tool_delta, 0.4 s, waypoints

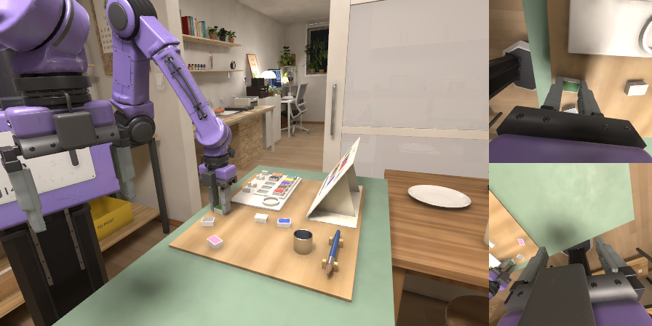R -209 141 299, 0 100 0, -68 0 -73, 94. L -85 343 661, 0 100 0, 83 0 -56, 31. Base. Camera 371, -2 31 95, 100 5 0

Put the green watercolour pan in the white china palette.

R500500500 L523504469501500498493 B500500500
